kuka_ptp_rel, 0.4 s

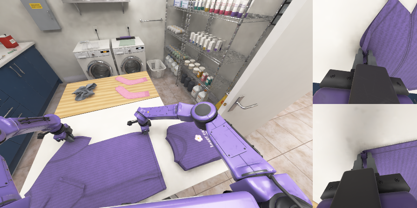R joints 87 0 61 67 78 74 -57, 505 41 834, 0 0 -100, -97 -22 0, 15. L joints 112 44 3 67 -14 -48 -85, 496 547 834, 0 0 -100, -97 -23 0, 15. Torso joints 810. Base. Camera 128 -8 1526, 68 -6 -73, -9 -100 0

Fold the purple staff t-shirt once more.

R: PTP_REL {A1 -0.03, A2 0.00, A3 0.01, A4 0.10, A5 -0.11, A6 -0.15, A7 0.26}
R: GRIP(8.0)
L: PTP_REL {A1 0.08, A2 0.06, A3 -0.05, A4 0.19, A5 -0.20, A6 0.52, A7 -0.17}
L: GRIP(8.3)
